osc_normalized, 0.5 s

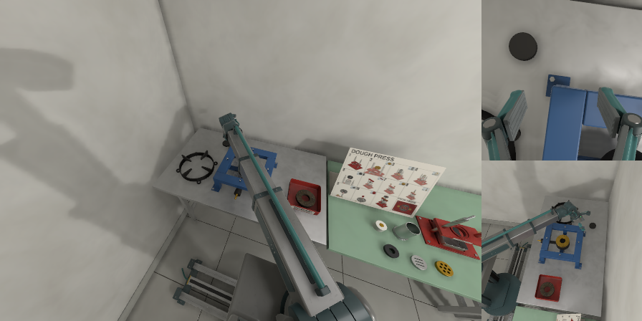R 737 488 155, 44 6 -89, 17 -98 2, 78. Base. Camera 28 195 837, 62 21 -76, 33 -95 0

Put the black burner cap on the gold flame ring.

[0.320, 0.413, -0.355, 0.064, -0.339, -0.084, -0.62, 0.000, 0.000, 0.000]
